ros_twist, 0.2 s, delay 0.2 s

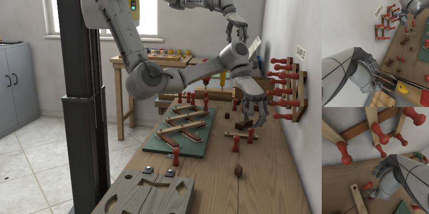R 588 -271 916, 0 1 -100, 50 -87 -1, 42, tips 14 21 134, 26 80 136, 7 79 135, -11 44 71. L 562 249 1108, 0 0 -100, -71 71 0, 46, tips 13 -20 134, 26 -82 135, 6 -81 135, -11 -43 71. Camera 413 -1218 1275, -14 94 -33, 99 14 0

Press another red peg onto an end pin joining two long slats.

right_twist: {linear: {x: -0.003, y: 0.000, z: -0.074}, angular: {x: 0.00, y: 0.00, z: 0.00}}
right_gripper: {position: 0.031}
right_thumb: {thumb_x: 0.005, thumb_y: 0.028, thumb_z: 0.000}
right_index: {index_x: 0.000, index_y: -0.034, index_z: 0.000}
right_middle: {middle_x: 0.000, middle_y: -0.029, middle_z: 0.000}
right_ring: {ring_x: 0.000, ring_y: 0.000, ring_z: 0.000}
left_twist: {linear: {x: 0.000, y: 0.003, z: 0.000}, angular: {x: 0.00, y: 0.00, z: 0.00}}
left_gripper: {position: 0.045}
left_thumb: {thumb_x: 0.000, thumb_y: 0.000, thumb_z: 0.000}
left_index: {index_x: 0.000, index_y: 0.000, index_z: 0.000}
left_middle: {middle_x: 0.000, middle_y: 0.000, middle_z: 0.000}
left_ring: {ring_x: 0.000, ring_y: 0.000, ring_z: 0.000}
